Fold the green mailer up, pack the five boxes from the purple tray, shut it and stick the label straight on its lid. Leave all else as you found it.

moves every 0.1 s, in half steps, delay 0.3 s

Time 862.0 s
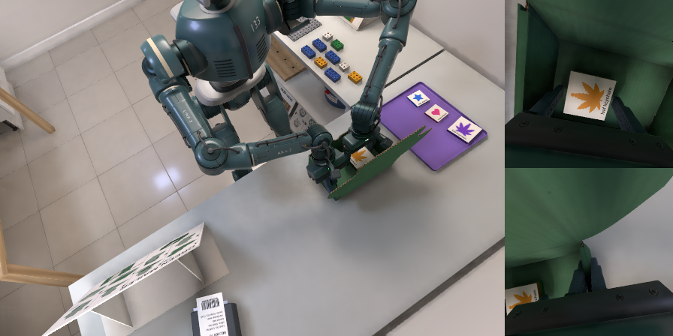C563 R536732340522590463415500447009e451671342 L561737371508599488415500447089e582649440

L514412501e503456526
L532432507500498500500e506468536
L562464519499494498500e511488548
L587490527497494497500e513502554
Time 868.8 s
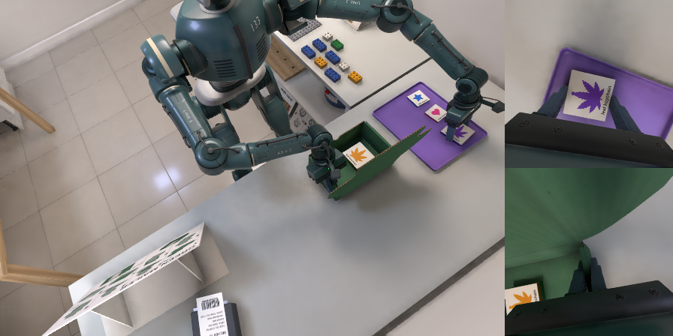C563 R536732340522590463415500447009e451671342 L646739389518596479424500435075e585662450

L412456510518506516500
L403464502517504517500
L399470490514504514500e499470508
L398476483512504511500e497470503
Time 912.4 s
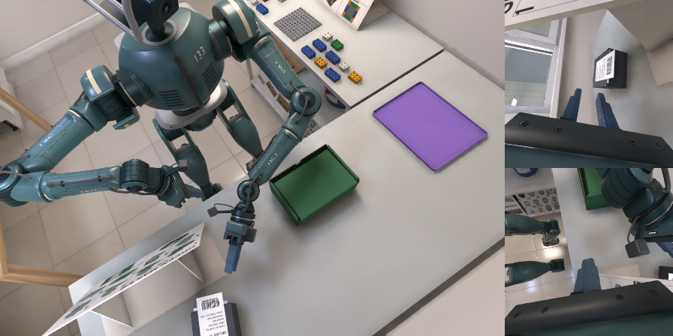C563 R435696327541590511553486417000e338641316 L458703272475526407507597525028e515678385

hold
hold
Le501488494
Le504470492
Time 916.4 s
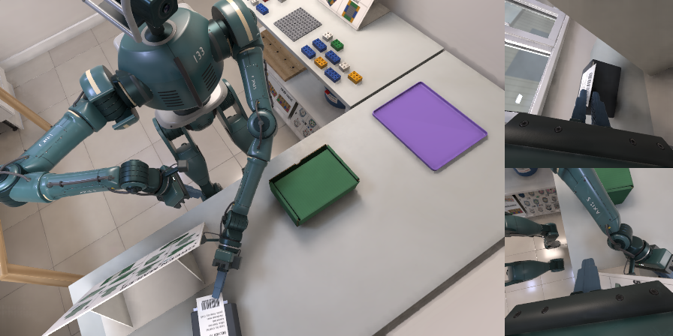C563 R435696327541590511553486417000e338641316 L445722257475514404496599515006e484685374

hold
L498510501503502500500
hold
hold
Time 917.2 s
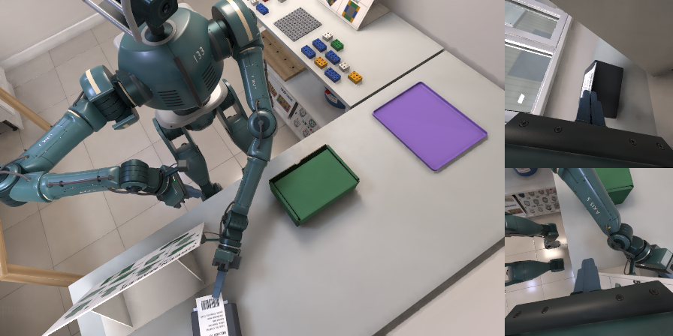C563 R435696327541590511553486417000e338641316 L445721257475512404496599514000e484685374

L534436526493500498500e579456508
L548446543496498498500e591454519
L557458560497494500500e593460532
L559472575498492501500e590464540
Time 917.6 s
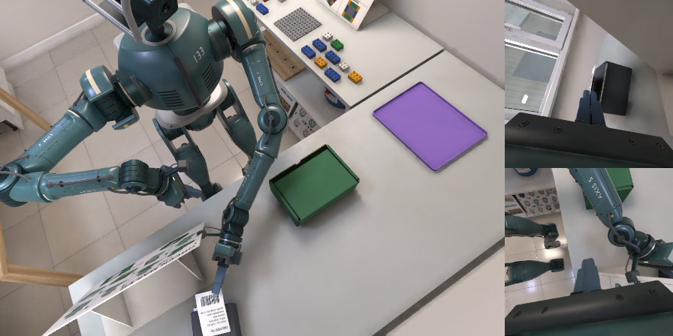C563 R435696327541590511553486417000e338641316 L448712260475510404497599511000e492681375

L559484584501490502500e585468547
L558490590501488502500e576476551
L558492590501486502500e567484556
L557490588501488502500e562486560
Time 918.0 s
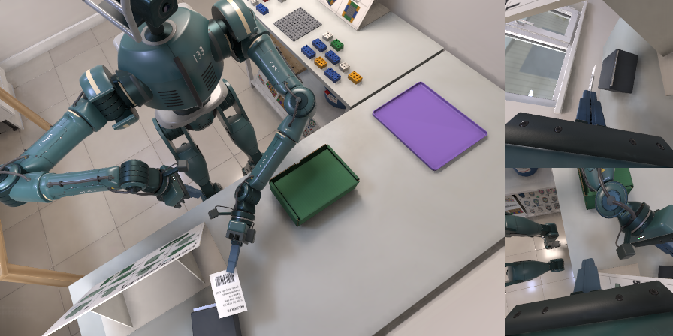C563 R435696327541590511553486417000e338641316 L460705274480509402497599510000e512672381

R507502499 L557492588501488502500e560484564
R547506498496500495500 L560492588501488502500e555484566
R590510496492498491500 L560490588501486502500
R610514498492498491500 L560492588501486502500
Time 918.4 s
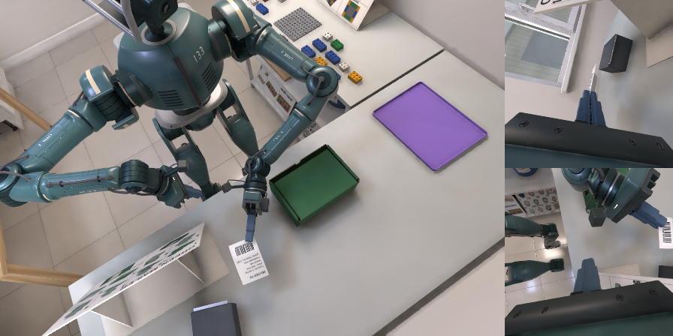C563 R435696327541590511553486417000e338641316 L473703294489511401495599512000e528667393

R611514497491500489500 L557492588501488502500
R608512496490500488500e598496481 L558492587501488502500e537486586
R608512496491498489500e598498490 L560494585501490502500e531484594
R610514495491498489500e597504495 L563496583500494500500e525490606
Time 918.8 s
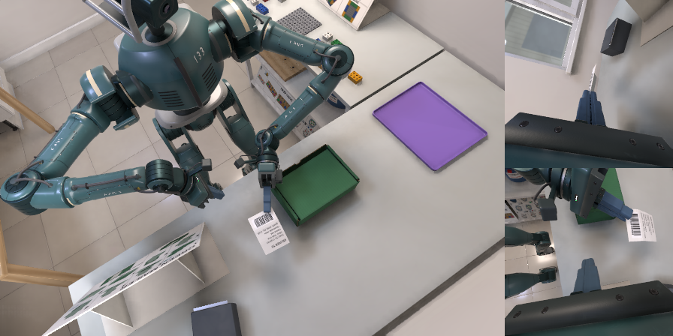C563 R455699326546588507553479418000e353640310 L486701314499513401493599513000e540664409

R610514495491498489500e594510501 L569502581500496500500e520488616
R608512496491498486500e593514506 L570504579e509488622
R610512495491500486500 L569506575e498490623
R610512495491500489500 L567518572e489492615
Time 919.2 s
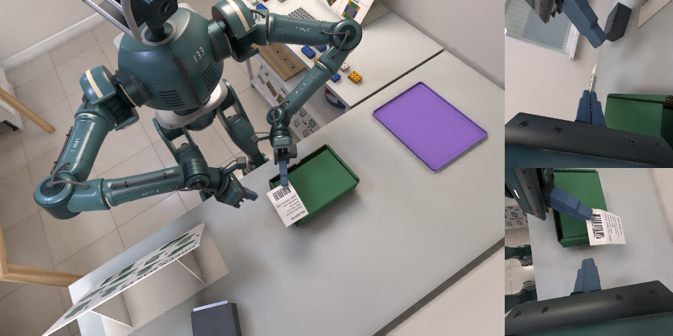C563 R479702325553585502552469420000e375640307 L500700333505514401492599514000e547662431

R601512497491500489500 L562530563
R563506498494500492500 L538524536
L512510511
L500500500
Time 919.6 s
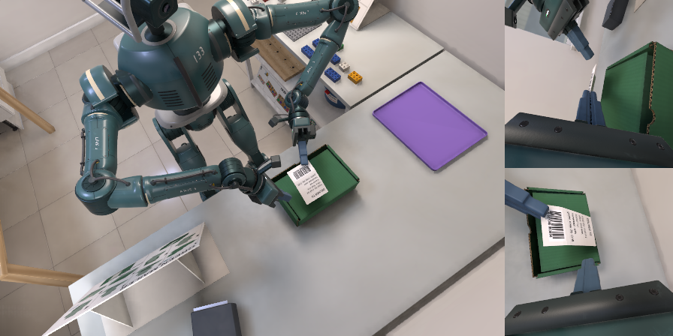C563 R503704324560580498550460423000e396644309 L516703349506514401492599513000e547659457

R500500500
hold
hold
hold
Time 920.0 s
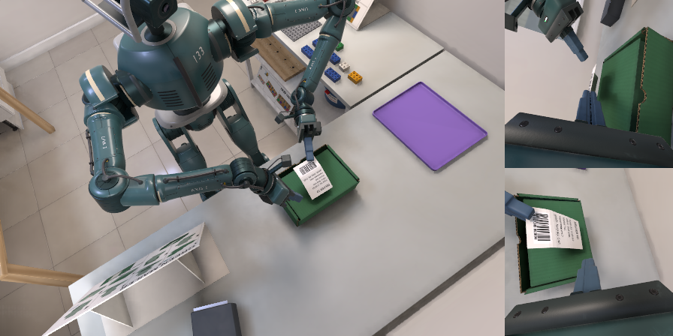C563 R508705324562579496549458424000e402645311 L519705352506514401492599513000e546659464

hold
hold
R523514509512500508500 L498516488504496502500
R545526520522500518500 L496534483507494505500
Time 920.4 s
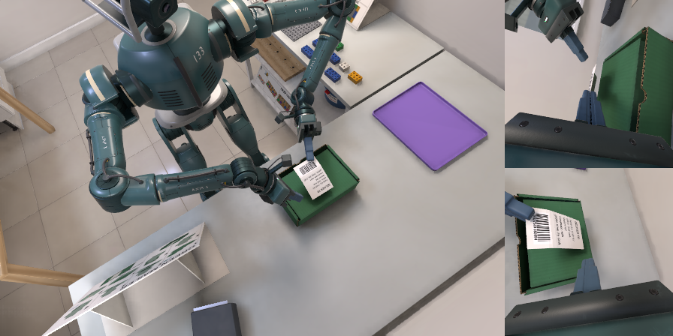C563 R508705324562578496549458424000e402645311 L519705352506514401492599513000e546659464

R554530525528500521500 L496540493507496505500
R553528526528500521500 L495538507504498502500
R550526526526502520500 L493534511e499520498
R547530523522502518500 L493528511
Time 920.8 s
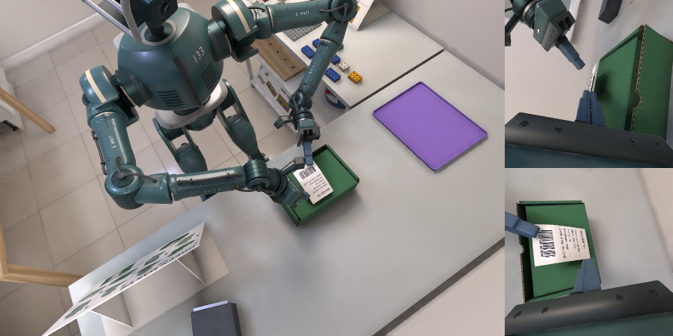C563 R515709327555584505552471420000e409649314 L518710350508517402489598516000e547661460

R533538515515500511500 L495516507
R516544507507500505500 L498504501
R506538501
R503528500 L500500500501500502500
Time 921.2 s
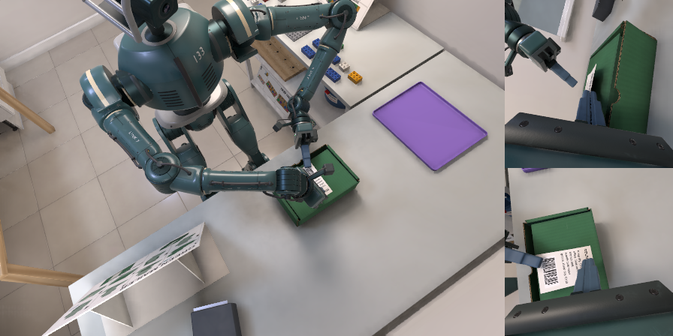C563 R526715333542588522555495416000e426658326 L517717352509518402489598517000e547664458

R502516499
hold
hold
L498500501500500500514
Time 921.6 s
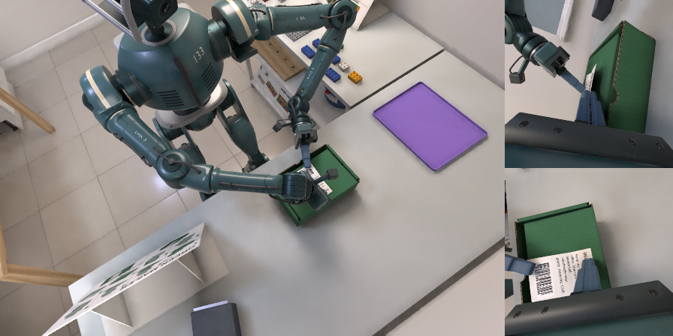C563 R527721333541588524555497416000e430663331 L517717352509519402488598518000e547665458

L498500501500500500510
hold
hold
L502500499
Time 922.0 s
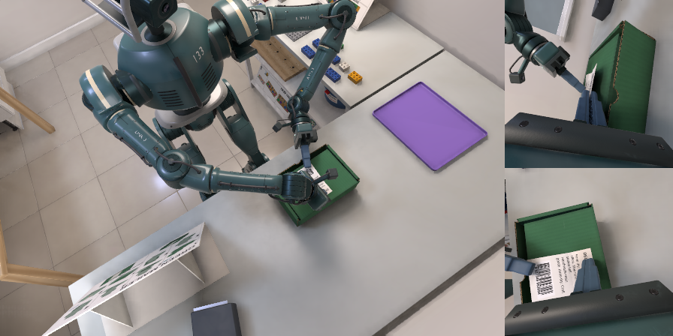C563 R527721333541588524555497416000e430663331 L517717352509519402488598518007e547665458

hold
L502496512
L498490535
R499504498 L483490552
R499492498 L460494556
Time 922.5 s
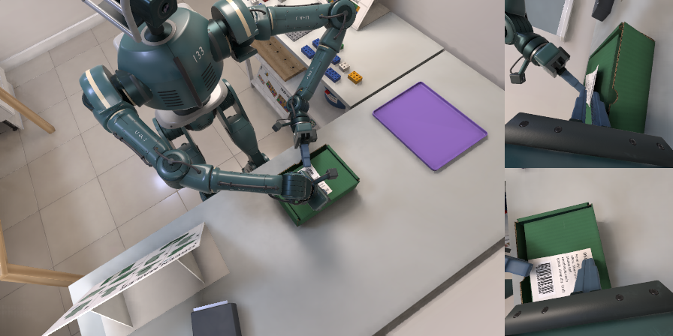C563 R527721333542588524555497416000e430663331 L516717352509519402488598518010e547665458

R494486508 L449504545500500500490
R485490525e482482478 L450522528
R482506528 L462538508
R489520515 L478546489
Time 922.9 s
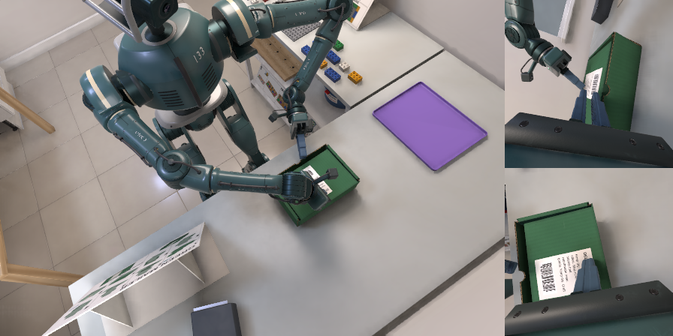C563 R527721333541588523555497416000e430663331 L512715362509519402488598518010e545663467

R497522503 L492536478
R500512500 L507518476
R500506500501500502500 L512506483
R498492501 L508502491
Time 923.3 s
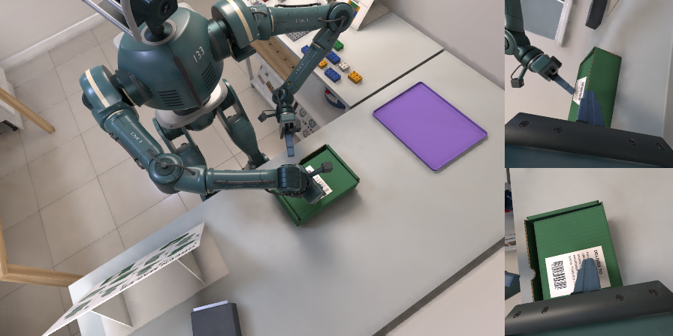C563 R524722338541588523554496416000e427661327 L504722365509519402489598518000e545669460

R493486511
R483490527
R482506528
R491520515
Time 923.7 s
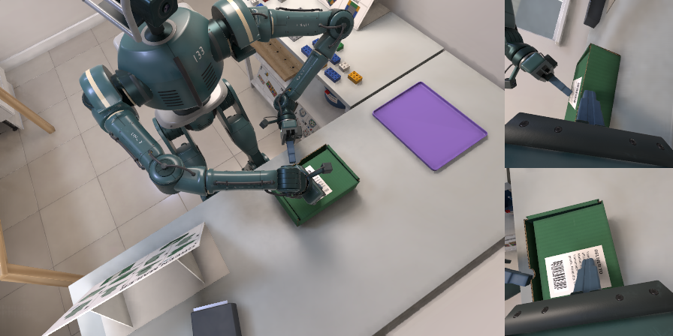C563 R524721338541588524554497416000e427661327 L505725361509519402488598518000e545671457

R498522504
R500512500
R498506501
R498492501e502486499
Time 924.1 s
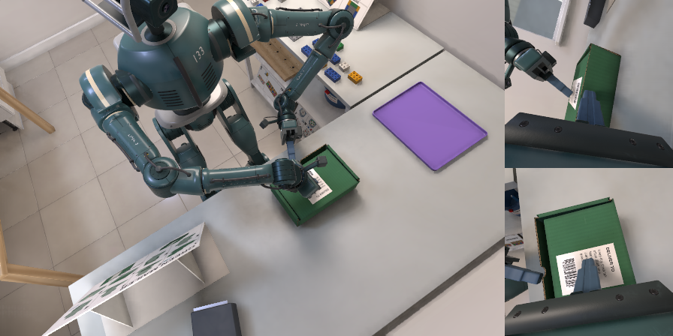C563 R521722343541588523554497416000e424661325 L505724361509519402489598518000e546671457

R492486512
R483490527
R482506528
R491520515
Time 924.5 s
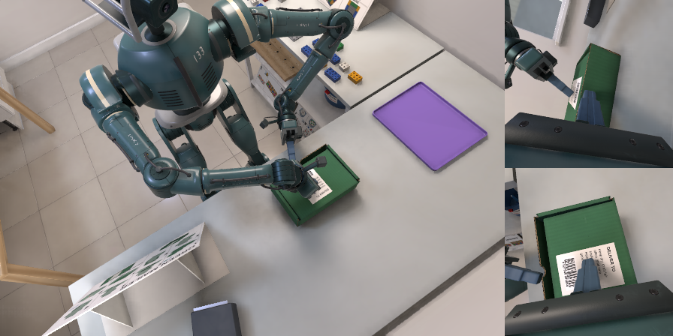C563 R521721343541588523554497416000e424660324 L505725361509519402488598518000e546671457

R498522504
hold
R498506501
R498492501
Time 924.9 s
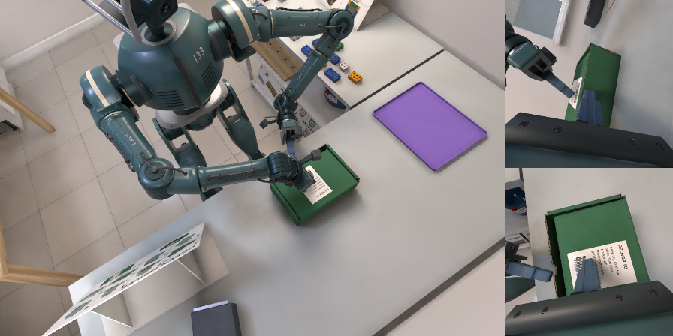C563 R518722347541588523554497416000e422659323 L505724361509519402488598518000e546671457

R492486512
R483490527
R482506528
R490520513e499502498
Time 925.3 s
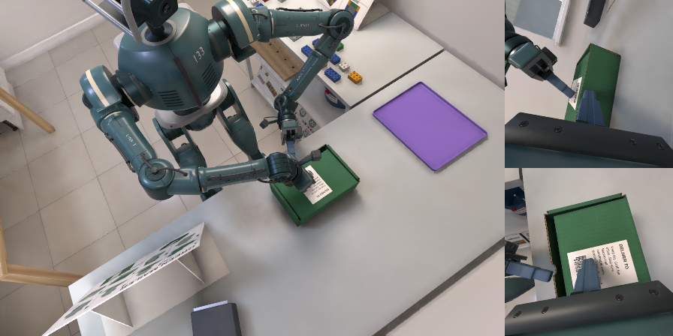C563 R518721348541588523554497416000e422659322 L505725361509519402488598518000e546671457

R497522503e501504502
hold
R495514507 L502502499
R487514519 L505502496
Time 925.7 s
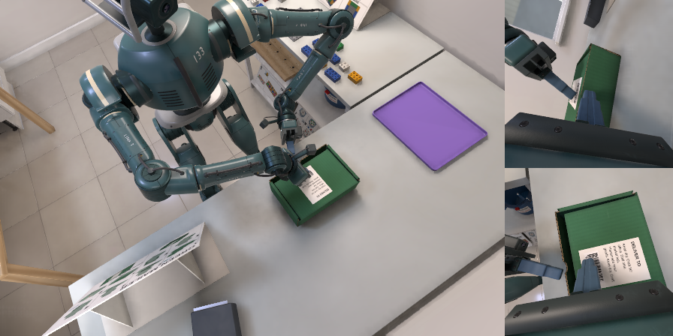C563 R514722352541588523554497416000e420657321 L505725361509519402488598518000e546671457

R483514524 L503500495
R490516516 L502500496
hold
R495514509
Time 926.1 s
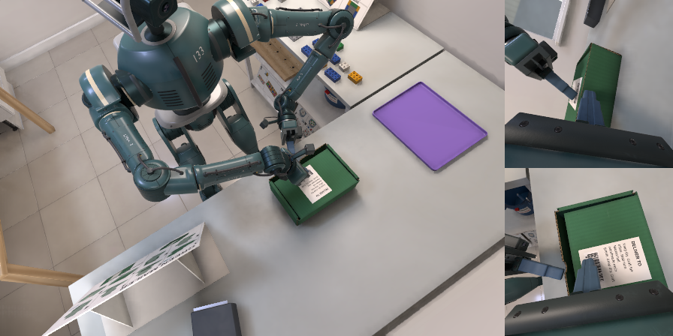C563 R514722353542588523554496416000e420657321 L505725361509519402488598518000e546671457

hold
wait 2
R498490504 L499482527500500500540
R495464497500498503540 L502464556501500502500e488470580
R482442471488500492540 L521456566503500503500
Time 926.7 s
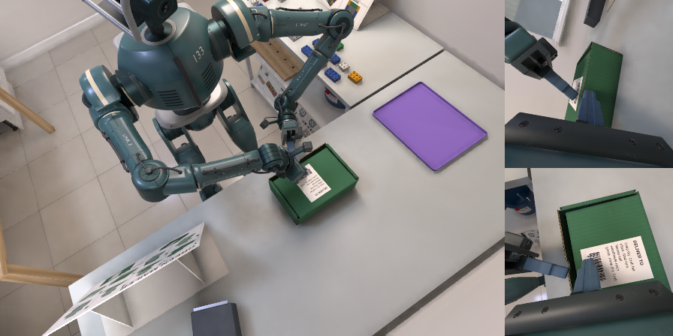C563 R513722354543588522554495416000e419656321 L505725361509519402488598518000e546671457

R462440448479500484540e444440466 L544456563504500502500
R454444434475500479540 L554456559504500502500
R451446431472498479538 L553460555504500505500
R450444433472498479500 L532476536503500503500
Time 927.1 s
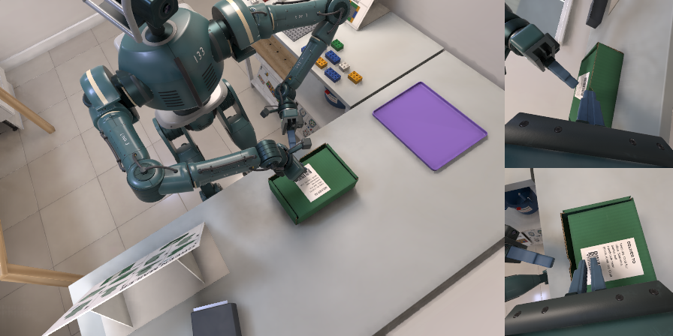C563 R511715352544588519554492416013e416652318 L508718371509520402487597519000e543664472

R454448437474500480500 L512492511
R471470462483500488500
hold
R500500500500500500500
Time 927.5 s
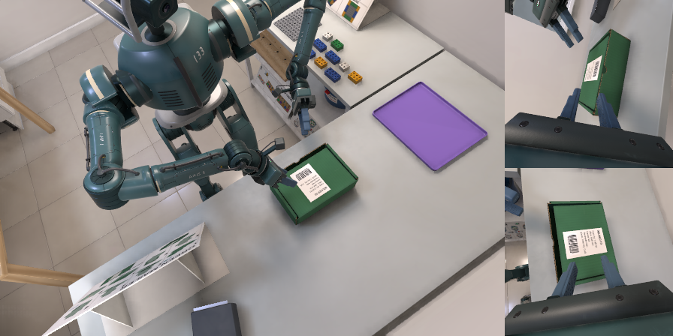C563 R500703337558582502551466421049e399640311 L518710382509523403485597522036e532652492

hold
hold
hold
hold
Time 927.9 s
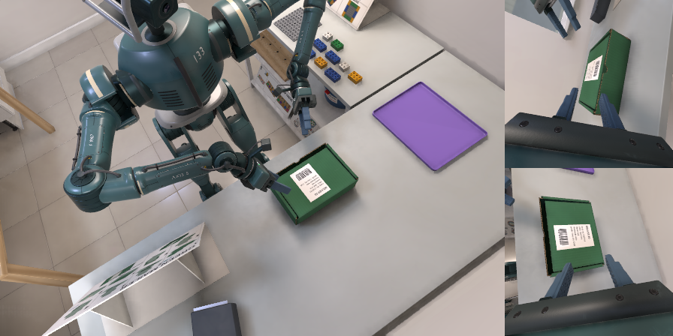C563 R496699332562578496549457424060e393638310 L518710382508523403485597522040e532652492

hold
hold
R502502499
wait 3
R537516485508500506460 L469520471499502498460
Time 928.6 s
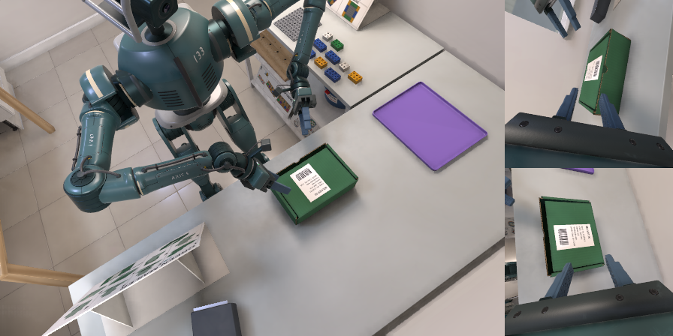C563 R496699332562578496549458424060e393638310 L518710382509523403486597522040e532652492

R574534470515500511460 L437538443496504498500
R589542466517502514460 L429548432495502497500
R581540467517502514460 L431546435495502497500
R574534470515502511464 L453540446
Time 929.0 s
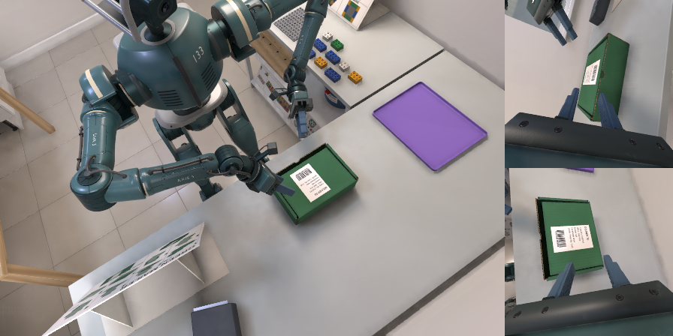C563 R502701330560580499550462422049e396640310 L513713377508522403486597521031e535654488

R568532473513502510500 L479532452499500498500
R559534477510500510500 L491524464
R549544481509500508500
R535554486507502505500 L499502498
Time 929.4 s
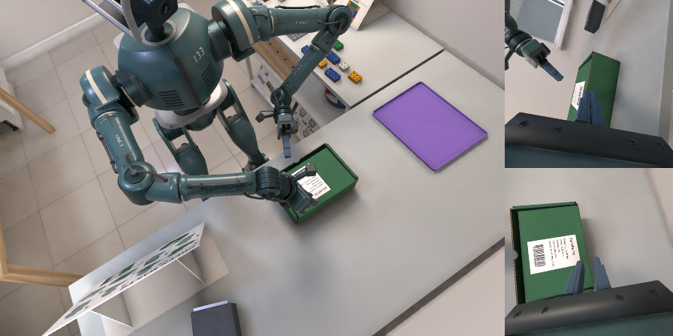C563 R520710323551586509553478418013e415651317 L501722364507519402488598518000e545671462

R516564494
R502558499 L500500497500502500500
R494532508 L505500491
R488508517e481492477 L510500487e504496489
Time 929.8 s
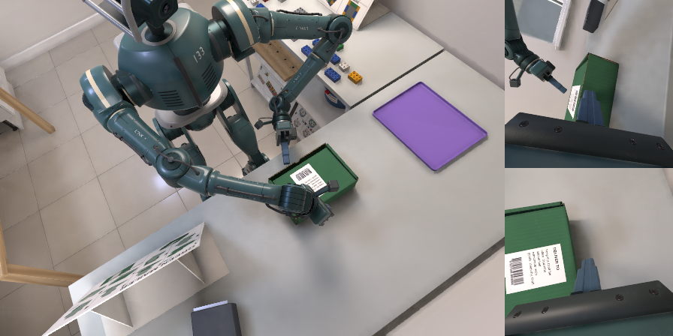C563 R529720320546587515553486417000e431661331 L500725361507518402489598517000e545675456

R487498521500500500500 L509500485
R488500517 L508500488
R493500511 L506500492
R498500510
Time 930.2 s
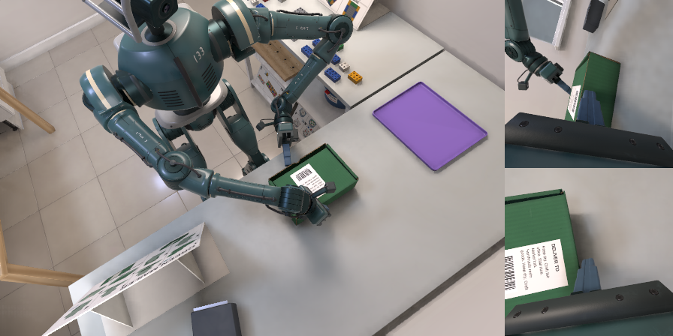C563 R527726322547587514553485417000e430665331 L501725358506518402489598517000e545674455

hold
hold
R510486490 L492494519500498500540
R516468479501498502540 L490488542
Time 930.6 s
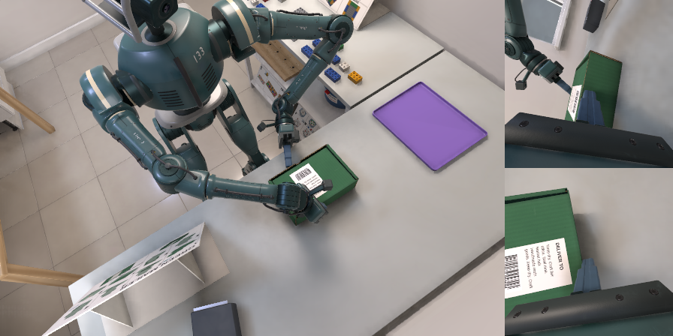C563 R526726323547587514553485416000e427664328 L502725357506518402489598518000e545674454

R504440489500500500540 L514478555503500500500
R487422506497500497540 L545468558504500502500
R466434515492500494540e443442443 L552466553503500503500
R452458524488500492540 L547470547503500503500
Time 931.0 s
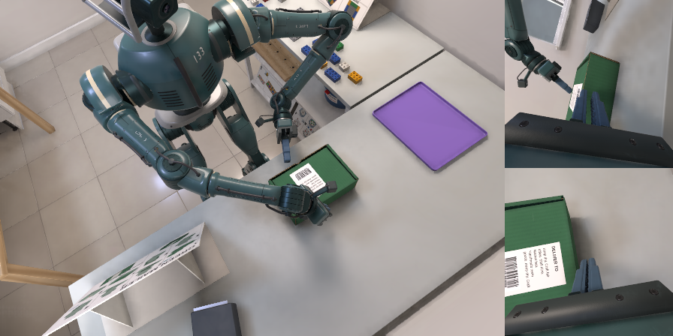C563 R528721321546587515554486417007e430663331 L501723364507519402489598518014e545673458

R442470527487500490500 L548474546
R431468533485498489500 L558468551501500502500e448448592
R419464540483498486500 L558468551504500502500e440452591
R415464544482498484500 L534480532
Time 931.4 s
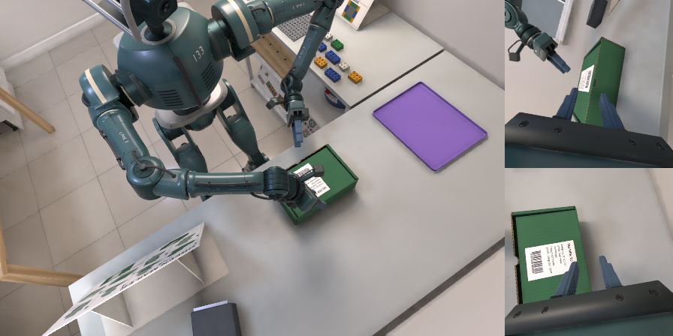C563 R520708325551586508552477418043e419651320 L512716375506521403487597520040e540660478

R424466539484498487500 L510494510
R457482523492498494500
R488496507
hold
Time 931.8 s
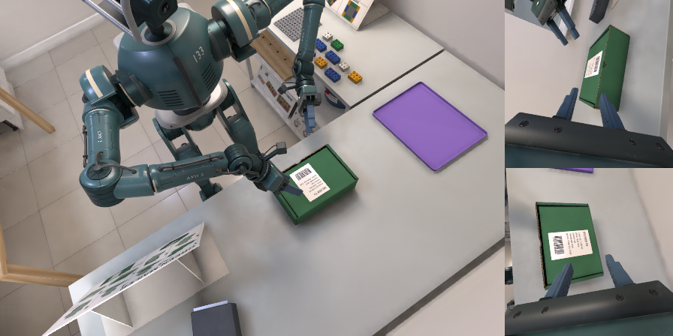C563 R502700333561580497549460422060e401638312 L522710384506523403486597522040e530651495

hold
hold
hold
hold
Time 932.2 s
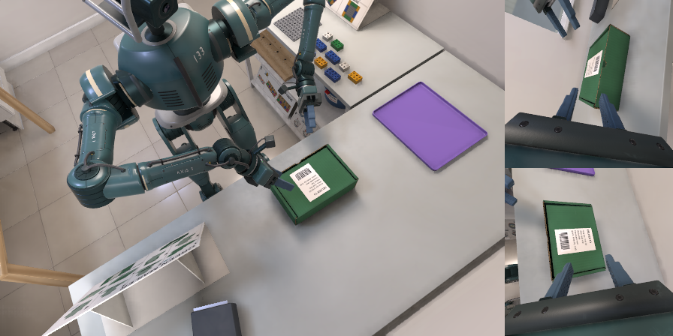C563 R499699335562578496549458424060e396635311 L522711384506523403486597522040e530650495

hold
hold
hold
hold
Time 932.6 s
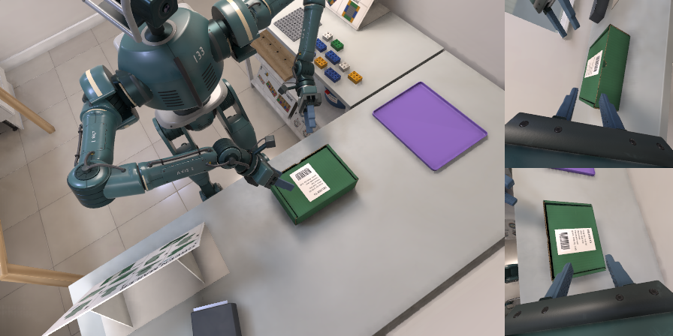C563 R499699335562578496549458424060e397635311 L522711384506523403486597522040e530651495

hold
hold
hold
hold
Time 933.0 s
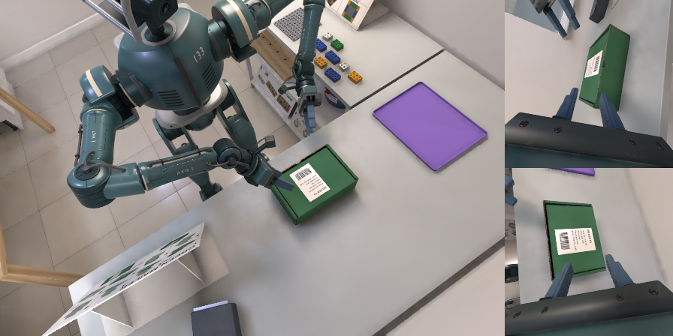C563 R499699335562578496549458424060e397635311 L522711384506523403486597522040e530651495

done
